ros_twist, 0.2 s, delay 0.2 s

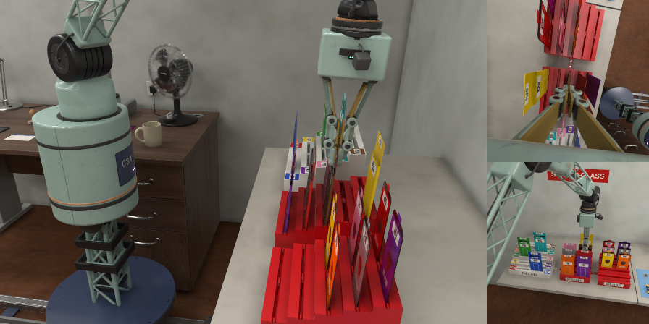R 787 -355 217, -6 0 -100, -100 -1 6, 1. Base. Camera 731 -1137 535, -16 90 -40, 99 17 0

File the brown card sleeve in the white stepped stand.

twist: {linear: {x: 0.013, y: -0.001, z: 0.223}, angular: {x: 0.00, y: 0.00, z: 0.00}}
gripper: {position: 0.000}
cmd_vel: {linear: {x: 0.000, y: 0.000}, angular: {z: 0.00}}
